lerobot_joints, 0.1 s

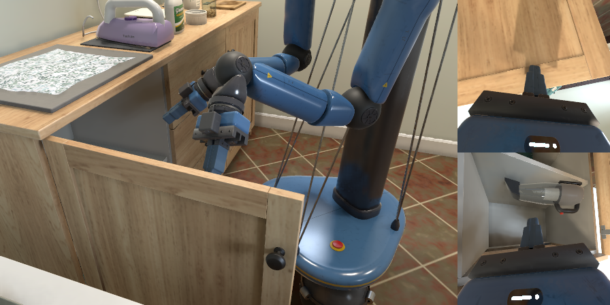R joints -20 -11 112 -35 -61 37, 515 -179 235, 75 -27 -61, 25 96 -11, 0. L joints -11 8 109 -41 -89 25, 568 275 321, 48 58 -66, -51 79 33, 0. Torso joints 487. Camera 764 772 702, -36 -78 -52, -91 42 0
{"right_j1.pos": -19.7, "right_j2.pos": -11.1, "right_j3.pos": 112.5, "right_j4.pos": -35.3, "right_j5.pos": -61.1, "right_j6.pos": 37.3, "right_grip.pos": 0, "left_j1.pos": -10.5, "left_j2.pos": 8.3, "left_j3.pos": 109.3, "left_j4.pos": -41.3, "left_j5.pos": -88.9, "left_j6.pos": 25.0, "left_grip.pos": 0, "t1.pos": 487.1}

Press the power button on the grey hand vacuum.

{"right_j1.pos": -17.1, "right_j2.pos": -5.2, "right_j3.pos": 103.7, "right_j4.pos": -32.1, "right_j5.pos": -53.0, "right_j6.pos": 35.2, "right_grip.pos": 0, "left_j1.pos": -6.9, "left_j2.pos": 11.1, "left_j3.pos": 105.0, "left_j4.pos": -40.9, "left_j5.pos": -85.3, "left_j6.pos": 25.4, "left_grip.pos": 0, "t1.pos": 487.0}
